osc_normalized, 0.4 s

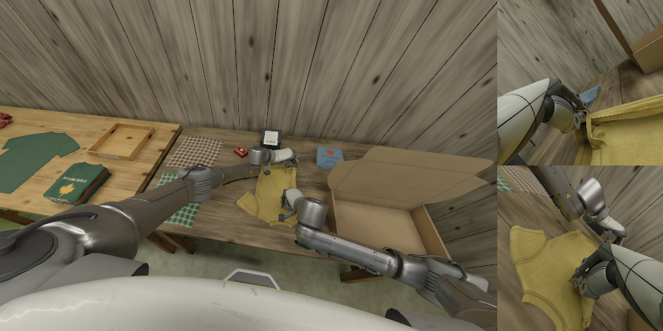R 455 -105 56, 0 0 -100, 97 24 0, 0, tips 19 53 130, 27 62 136, 5 58 134, -12 54 132. L 706 -142 46, 21 -51 -84, -33 77 -55, 0, tips 19 -54 130, 29 -60 135, 7 -57 134, -11 -54 131. Base. Head 9 52. Camera 130 10 734, 61 9 -79, 15 -99 0

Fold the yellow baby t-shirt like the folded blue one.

[0.006, 0.099, -0.097, 0.000, 0.003, -0.025, 1.00, 0.000, 0.000, 0.000, 0.000, 0.000, 0.000, 0.000, 0.000, 0.000, 0.000, 0.000, 0.000, 0.001, 0.085, -0.049, -0.114, -0.050, -0.053, 1.00, 0.000, 0.000, 0.000, 0.000, 0.000, 0.000, 0.000, 0.000, 0.000, 0.000, 0.000, 0.000, 0.000, 0.000, 0.000, 0.000, 0.000]
